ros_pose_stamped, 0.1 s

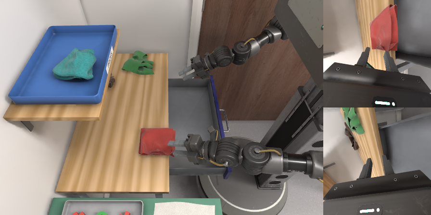R 404 -259 817, 82 0 -57, -57 0 -82, 30. L 456 142 824, 83 -30 -48, -39 31 -87, 41. Base. Camera 477 516 1557, 3 -61 -79, -100 -2 -2
right_pose: {position: {x: 0.4043, y: -0.2586, z: 0.8171}, orientation: {x: -0.626, y: 0.627, z: -0.327, w: 0.329}}
right_gripper: {position: 0.0297}
left_pose: {position: {x: 0.4564, y: 0.1422, z: 0.8235}, orientation: {x: -0.435, y: 0.741, z: -0.395, w: 0.325}}
left_gripper: {position: 0.0412}
base: {forward: 0.0000, left: 0.0000, turn_left: 0.000}

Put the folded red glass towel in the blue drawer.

right_pose: {position: {x: 0.4044, y: -0.2586, z: 0.8171}, orientation: {x: -0.627, y: 0.627, z: -0.327, w: 0.329}}
left_pose: {position: {x: 0.4384, y: 0.1273, z: 0.8111}, orientation: {x: -0.474, y: 0.705, z: -0.403, w: 0.339}}
base: {forward: -0.0001, left: 0.0000, turn_left: 0.000}
